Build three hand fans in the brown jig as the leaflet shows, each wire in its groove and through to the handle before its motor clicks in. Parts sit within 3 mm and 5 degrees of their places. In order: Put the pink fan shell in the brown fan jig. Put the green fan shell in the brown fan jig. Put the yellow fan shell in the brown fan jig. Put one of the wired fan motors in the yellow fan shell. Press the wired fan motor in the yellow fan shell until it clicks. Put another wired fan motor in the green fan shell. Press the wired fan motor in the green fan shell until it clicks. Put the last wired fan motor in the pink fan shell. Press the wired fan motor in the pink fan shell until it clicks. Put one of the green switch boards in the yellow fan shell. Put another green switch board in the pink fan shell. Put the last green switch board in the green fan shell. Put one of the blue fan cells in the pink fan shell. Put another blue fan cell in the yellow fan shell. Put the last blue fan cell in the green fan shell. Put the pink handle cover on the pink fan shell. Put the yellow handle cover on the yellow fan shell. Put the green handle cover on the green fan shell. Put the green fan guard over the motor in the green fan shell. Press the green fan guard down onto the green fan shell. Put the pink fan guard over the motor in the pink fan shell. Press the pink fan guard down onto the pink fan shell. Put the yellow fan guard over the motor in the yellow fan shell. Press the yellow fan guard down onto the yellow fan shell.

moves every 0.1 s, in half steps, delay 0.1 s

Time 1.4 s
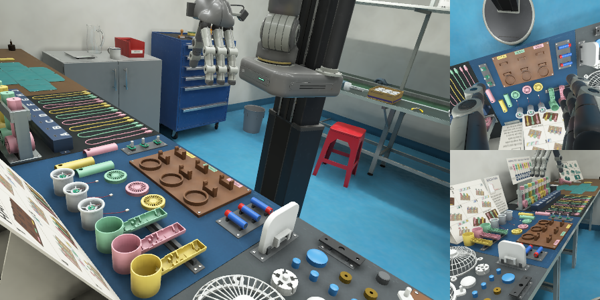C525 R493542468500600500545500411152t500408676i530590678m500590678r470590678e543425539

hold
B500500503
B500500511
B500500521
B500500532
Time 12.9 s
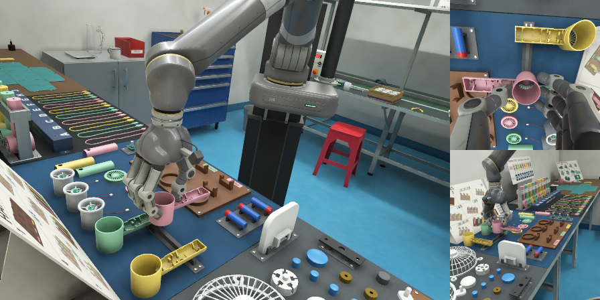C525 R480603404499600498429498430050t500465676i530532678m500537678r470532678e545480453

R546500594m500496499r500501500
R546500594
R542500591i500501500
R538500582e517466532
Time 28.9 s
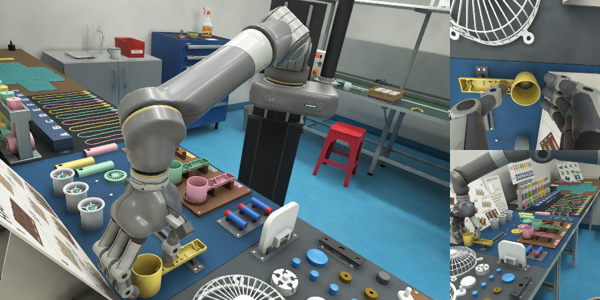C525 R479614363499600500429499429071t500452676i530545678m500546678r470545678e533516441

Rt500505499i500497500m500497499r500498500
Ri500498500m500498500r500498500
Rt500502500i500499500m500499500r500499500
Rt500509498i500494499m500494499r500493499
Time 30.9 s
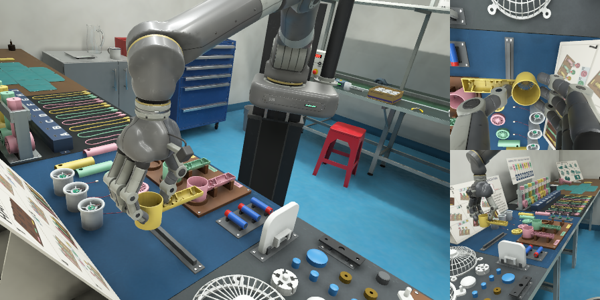C525 R474594389499600499429498429050t500464676i530532678m500537678r470532677e541485451

R478500605t500501500
R478498605m500497500e497458532
R480498604
R481500601
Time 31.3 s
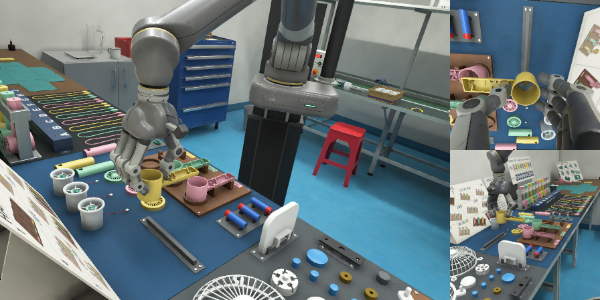C525 R470594412499600499429498429050t500463676i530533678m500537678r470532677e541473459

R479500602i500501500
R477500603r500501500
R479500602
R480500604
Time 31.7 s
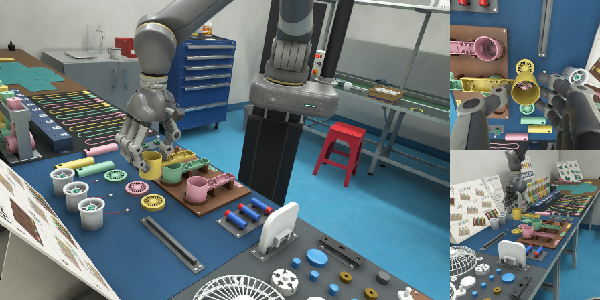C525 R465594435499600499429499429051t500463676i530533678m500537679r470532677e537465468

R479500602m500496499e481478531
R479504602t500503499i500499500
R480514600m500495499r500499500
R484532589t500504499
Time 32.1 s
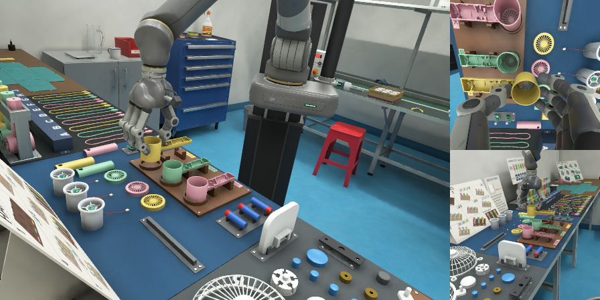C525 R461594458499600499429499429050t500463676i530533678m500537679r470533677e533459476

R485546573
R490544549
R496532529
R500516513
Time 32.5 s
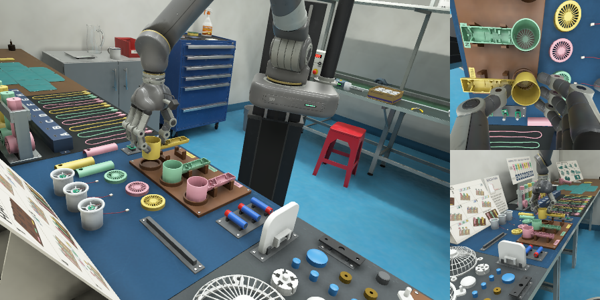C525 R458603474500600499429499429050t500464676i530533678m500537679r470532677e524460480

Rm500496499
Rt500503499
hold
R498500501t500502500
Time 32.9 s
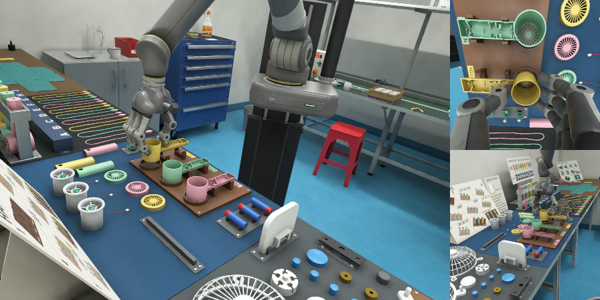C525 R457605476499600499429499429050t500464676i530533678m500537678r470532677e522461480

Rt500503500m500495499
hold
Rt500504499
R502502499t500503499
R500516496503500497500m500496499
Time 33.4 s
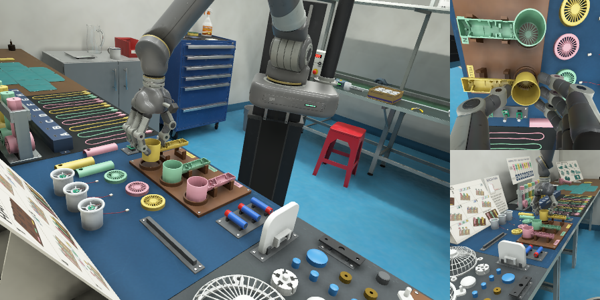C525 R457605476499600499429499429050t500464676i530533678m500537678r470532677e522461480

R499528494505500496500r500501500
R500530496
R502522499r500500501
R500512500t500504499i500499500m500495499r500499500
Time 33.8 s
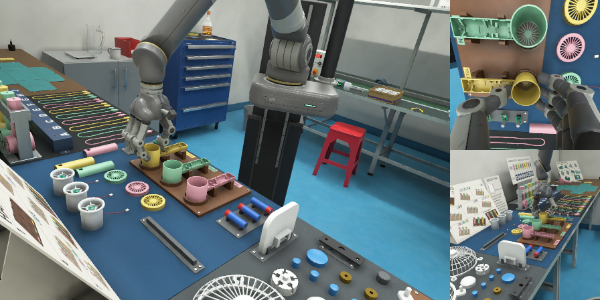C525 R457610475502600502429502429050t500464676i530533678m500537678r470532677e520465476

Rt500505499m500494499
Rm500495500
R502500499t500504500
Rt500503500m500497500
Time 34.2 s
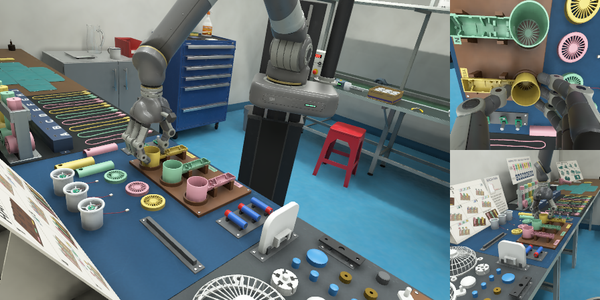C525 R457611475501600502429502429050t500464676i530532678m500537678r470532678e519466476

Rt500501500m500499500
Rt500499500i500501500m500501500r500501500
Rt500498500i500503500m500502500r500503500
Rt500496500i500504500m500503500r500504500
Rt500495500i500505500m500504500r500505500
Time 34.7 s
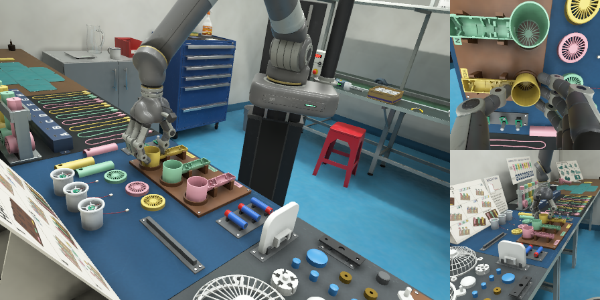C525 R457611475501600501429502429053t500462676i530533678m500538678r470533678e519465476

Rt500489499i500512500m500509499r500512500
Rt500491500m500506500
hold
Rm500501500
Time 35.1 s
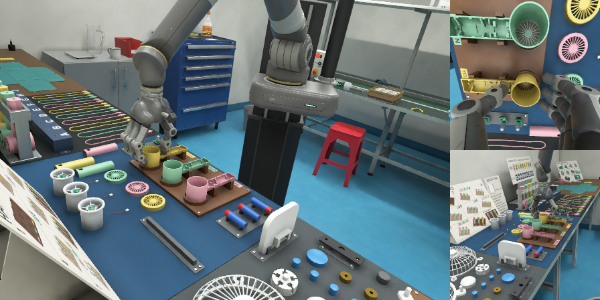C525 R457611475501600501429502429068t500454676i530544678m500545678r470543678e519465476

hold
hold
R500496500
R500482500
R496464495
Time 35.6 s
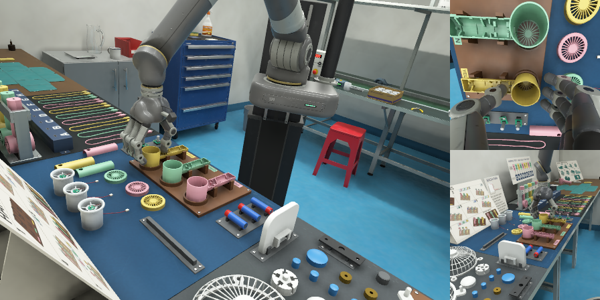C525 R457611475501600502429502429070t500452676i530545678m500546678r470545678e519465476

R479454479
R459456464e509506487
R443474447
R433494436500500500500
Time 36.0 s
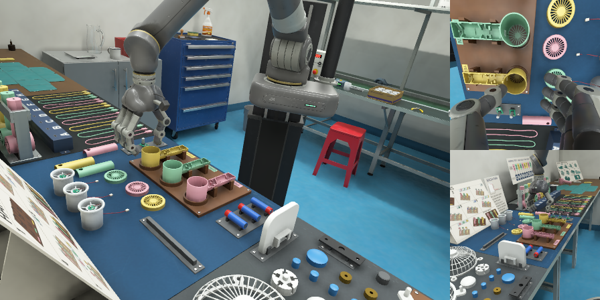C525 R451601469501600501429502429071t500452676i530545678m500546678r470545678e522464476

R429502433
R429500436498500501500
R430500435
R430500435
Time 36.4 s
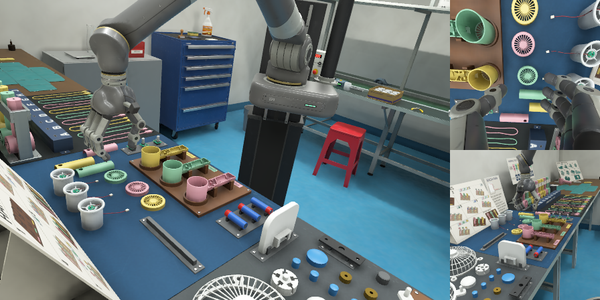C525 R435601455501600501429502429071t500452676i530546678m500546678r470545678e515474470

R429500433
R429500436497500503500
R433502441
R441500444
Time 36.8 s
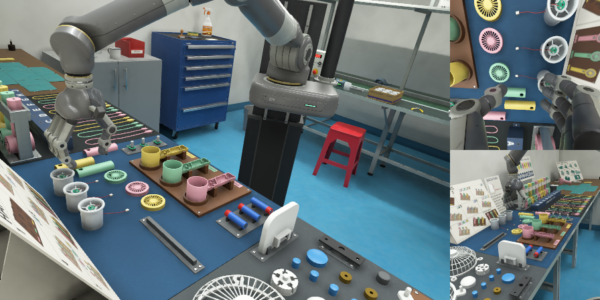C525 R419601440501600501429501429071t500452676i530546678m500546678r470545678e505488466

R455500459
R470500474
R488500488
hold
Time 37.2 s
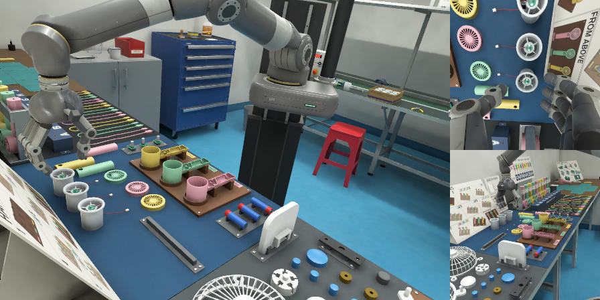C525 R411601432500600501429501429071t500452676i530546678m500546678r470545678e498500466

R500500500
R500498500498500501500
hold
hold
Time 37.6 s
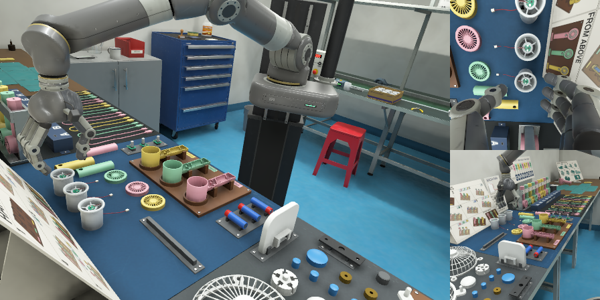C525 R411601432500600500429500429071t500452676i530546678m500546678r470545678e497500466

hold
R498514501
R498530501
R499540503
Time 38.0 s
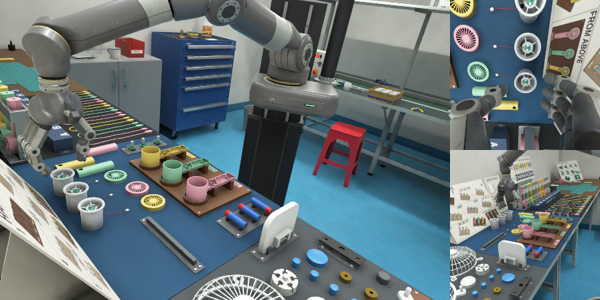C525 R410603432500600500429500429071t500452676i530546678m500546678r470545678e497500466

R498538501
R500532500
R500524500e501516493
R500512500
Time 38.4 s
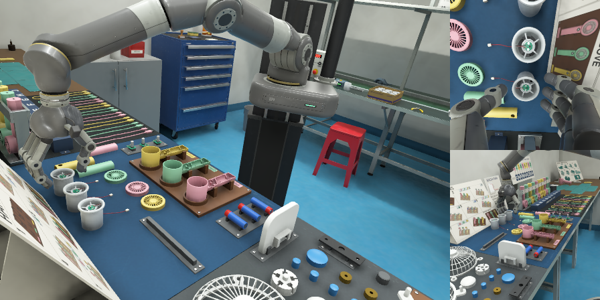C525 R410611432500600500429500429071t500452676i530546678m500546678r470545678e496505466

hold
hold
Rt500504500i500496500m500496500r500496500
Rt500512500i500489500m500488500r500489500
Rt500504499i500498500m500498500r500498500
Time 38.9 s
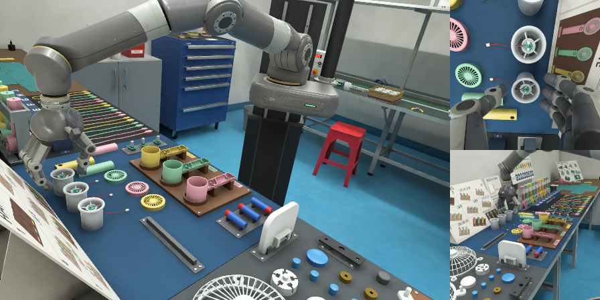C525 R410612432500600500429500429068t500453676i530544678m500544678r470544678e496506465

Rt500502500i500498500m500498500r500498500
Rt500505500i500495500m500495500r500496500
Rt500505500i500495500m500495500r500496500
Rm500495500r500496500
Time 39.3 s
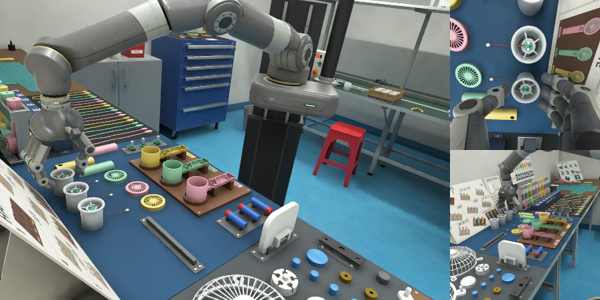C525 R410612432500600500429500429056t500459676i530538678m500538678r470538678e496506465

Ri500499500m500499500r500499500
Rt500507499i500497500m500496499r500497500
Rt500513497i500494499m500493498r500494499
R501496502502500499500t500515496i500493499m500491498r500493499
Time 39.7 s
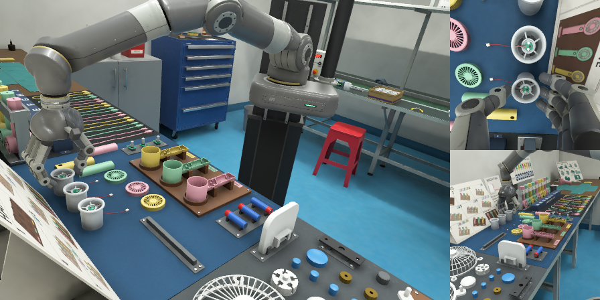C525 R410612432500600500429500429051t500462676i530536678m500537678r470536678e496506465

R504484505505500496500t500513497i500493499m500489498r500493499
R510468507507500492500t500507499i500496500m500490499r500496500
R512458512510500489500t500503500i500499500m500491499r500499500
R513454514512500488500t500501500i500501500m500492499r500502500
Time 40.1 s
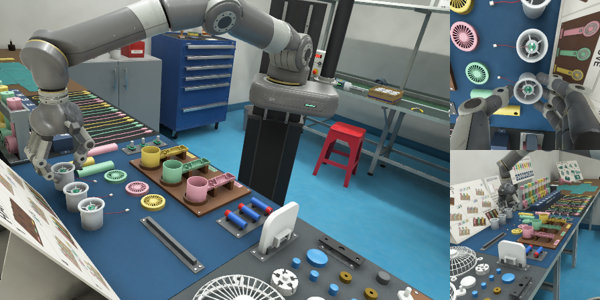C525 R412607434504600504429506429046t500468675i530529677m500537678r470528677e496506465

R510456513512504488500t500501500i500502500m500493499
R512460512512512488500t500501500i500503500m500494499r500503501
R510472511508522490500t500500501
R506484508506532493500m500495499r500502501
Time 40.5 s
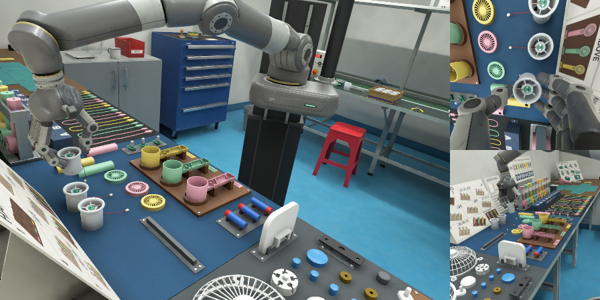C525 R415598437513598512426517435047t500466676i530531677m500536678r470531677e494506467

R503490507503536497500
R504492505501536497500t500501499r500501500
R503492507500536496500t500501499i500501501m500497500
R503492507500536496500r500501500
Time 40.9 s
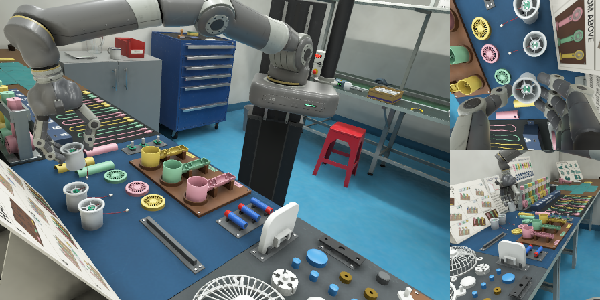C525 R416596438519598509412521458048t500464676i530532677m500535678r470532678e492507468

R503494507501536497500
R504492505501534497500
R505492506501534497500
R502492510501536497500t500501500
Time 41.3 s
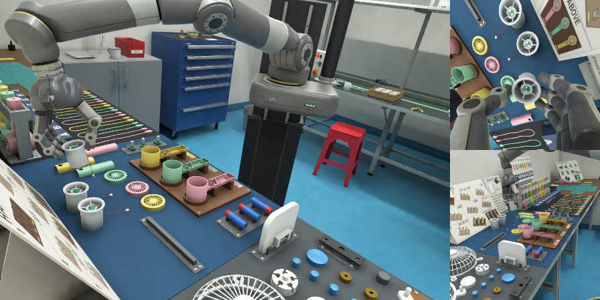C525 R416594439523597504404523484048t500464676i530533678m500535679r470533678e491506470

R503492507499534498500
R503494507499530498500e506494495
R503496503499518498500e505498496
hold
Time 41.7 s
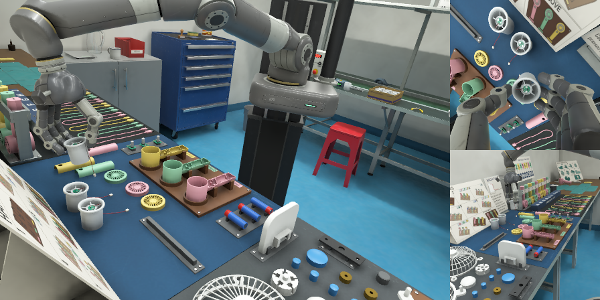C525 R417593441525597498403525507048t500464676i530533678m500535679r470533678e492504469

R508502498502500504500
R519506498502500508500
R522504496501500522500
R520502500502500532500
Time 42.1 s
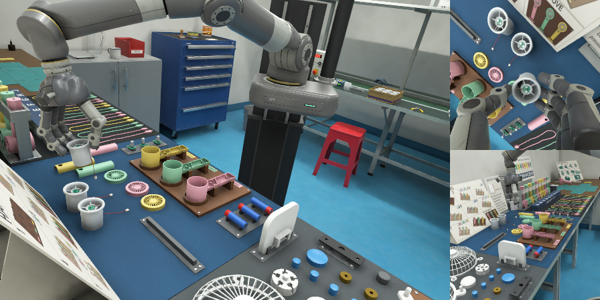C525 R419594440520598498402520508048t500464676i530533678m500535679r470533678e496501467

R520500500504500538500
R519500498505500540500
R519502498505500540500
R517504499505500540500
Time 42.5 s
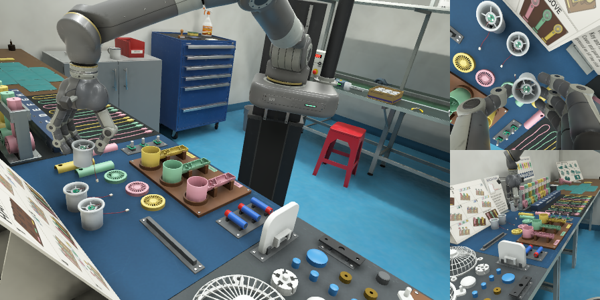C525 R423594440492600500401492509048t500464676i530533678m500535679r470533678e516489458

R515506500504500538500
R515508500504500538500e589502468
R513508499504498533500e580510472
R510508498503498530500
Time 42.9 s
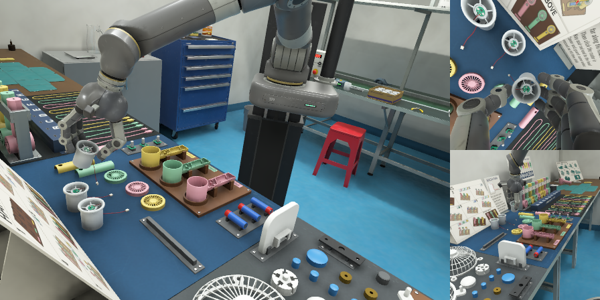C525 R425596440468595503406468509048t500464676i530533678m500535679r470533678e535486452

R498510501504500527500
R486512502503500525500
R474516501501500522500
R469518504502500519500
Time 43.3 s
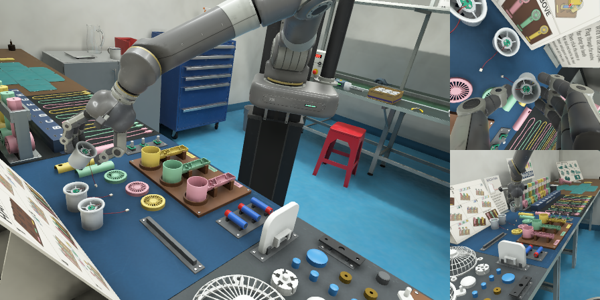C525 R424598440447585504415447507048t500464676i530533678m500535679r470533678e545490447

R470516503501500517500
R478518501501500511500
R491520500
R504522500501500502500
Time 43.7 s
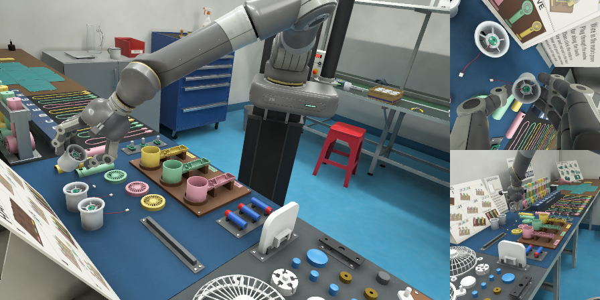C525 R418602441439579505421439507048t500464676i530533678m500535679r470533678e544496445

R513522499
R519524498
R520520500
R515514500
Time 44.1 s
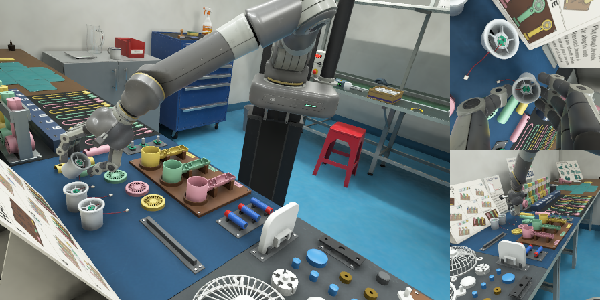C525 R421607440439579506421439507048t500464676i530533678m500535679r470533678e545498444

R508506498
hold
R503488501499500494500
R503474501498500486500
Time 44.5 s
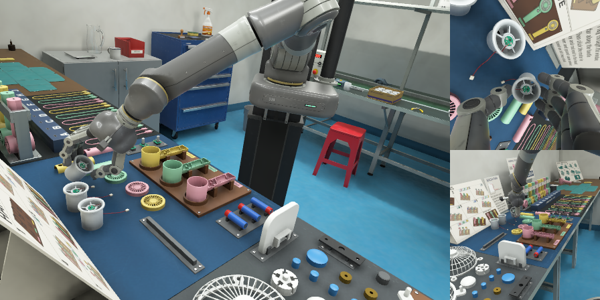C525 R423608440439579506421439507048t500464676i530533678m500535679r470533678e546498444

R497456499497500475500
R495446498498500468500
R494444501497500464500
R496450502497500466500
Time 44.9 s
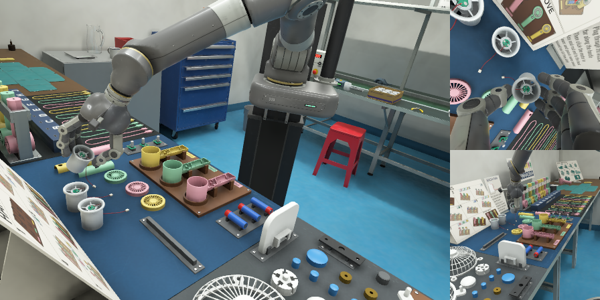C525 R423600440453588504412453507048t500464676i530533678m500535679r470533678e541491448

R497468503499500478500
hold
hold
hold
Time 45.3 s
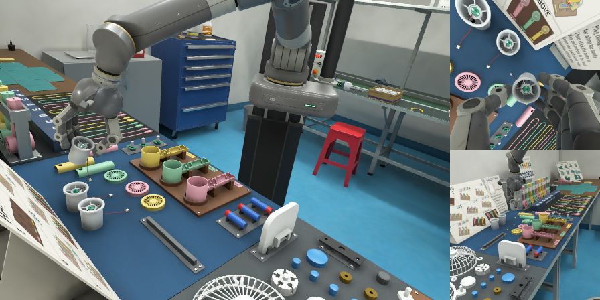C525 R422593440468595503406468508048t500464676i530533678m500535679r470533678e533486453

hold
hold
hold
hold
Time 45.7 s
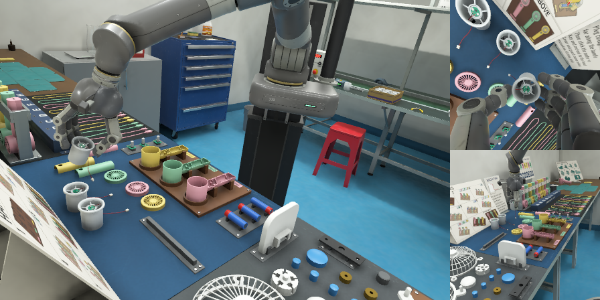C525 R422593440468595503406468508048t500464676i530533678m500535679r470533678e533486453

hold
R503488505500494496500
R505476511500486491500
R508466516499480487500
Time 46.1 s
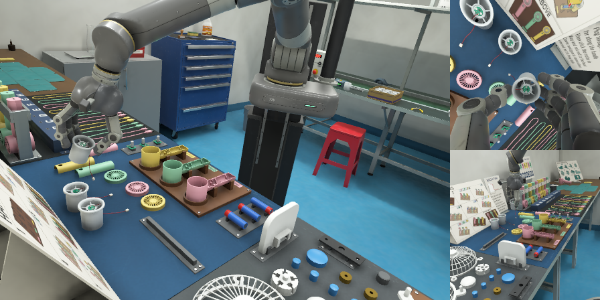C525 R423592441470595502405470505048t500464676i530533678m500535679r470533678e532485453

R511462519500476485500
R515462524501474482500e479462536
R520466528502472481500
R527476534504472480500
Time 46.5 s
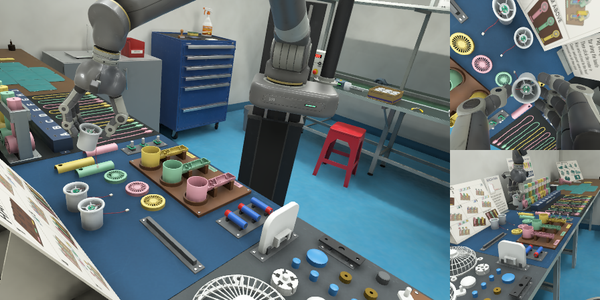C525 R426584446481598497403481486048t500464676i530533678m500535679r470533678e528476461

R531486539505472482500
R535492543505472482500
R541496545507472481500
R542498547508474483500
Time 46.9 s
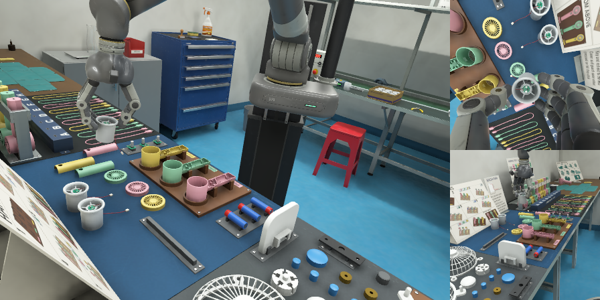C525 R434581454495600498407494464048t500464676i530533678m500535679r470533678e525469469

R543500546508474483500
R541502541508476485500
R537504538508480488500
R530506532507486490500
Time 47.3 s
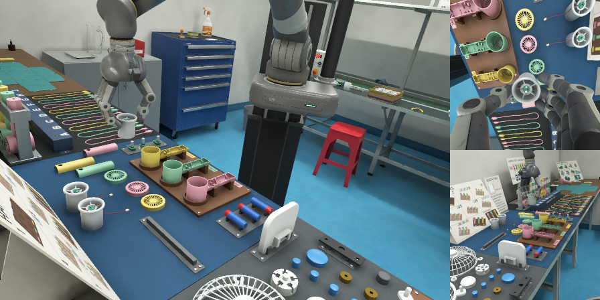C525 R443581464506600503416507447048t500464676i530533678m500535679r470533678e525464474

R526508528506490493500
R520508519504492494500
R515506513503494497500
R507502506
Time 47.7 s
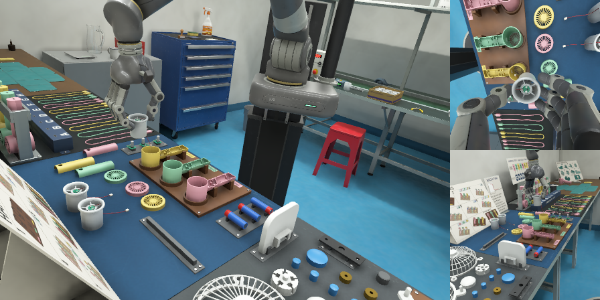C525 R449583470510599507420512441048t500464676i530533678m500535679r470533678e525462476

R503500501502500499500
hold
hold
hold
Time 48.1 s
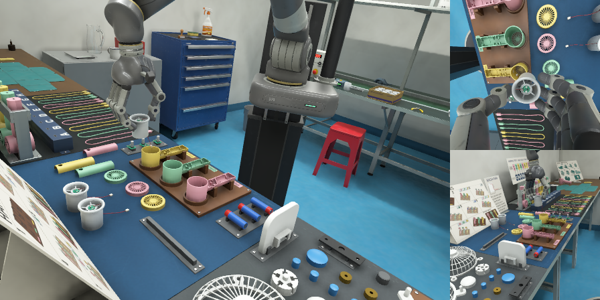C525 R449583470510599508421513440048t500464676i530533678m500535679r470533678e525462476

hold
hold
R498512501498502496500
R496526502499502494500
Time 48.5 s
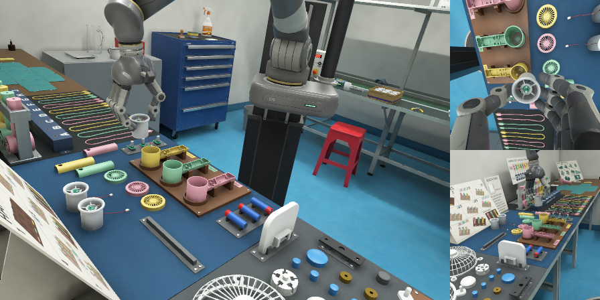C525 R449583470511599508421513441048t500464676i530533678m500535679r470533678e525462476

R495534503501502493500e476528482
R496534502501504493500
R502528504499504494500
R506520508497502495500
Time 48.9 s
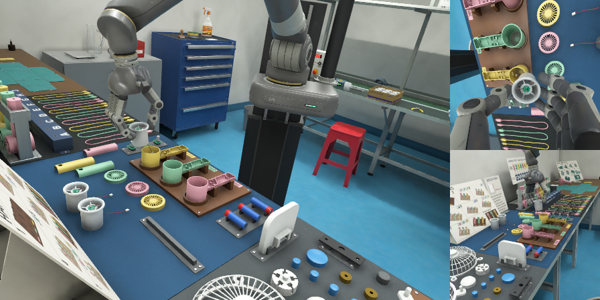C525 R449590470517598508420518443048t500464676i530533678m500535679r470533678e520468473

R510512513
R513504514
R513500514
R512500512
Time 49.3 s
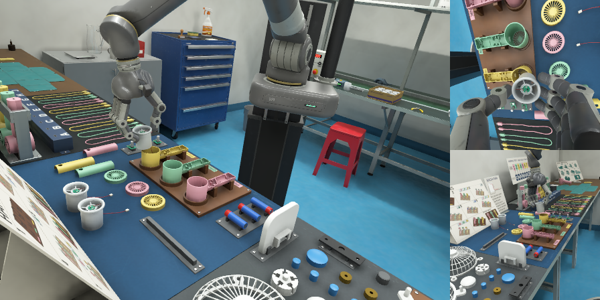C525 R451593473519598507420519443048t500464676i530533678m500535679r470533678e519468474

R507500506
hold
R501502502
R501506502501500502500
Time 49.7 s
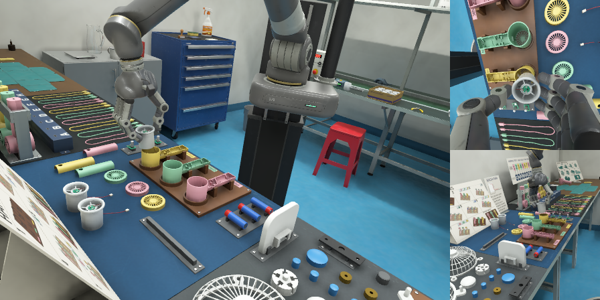C525 R453593474518598507420519443048t500464676i530533678m500535679r470533678e519467474

R501506502495500509500
R503504503488500517500
R506502508484500518500
R508502507486500517500
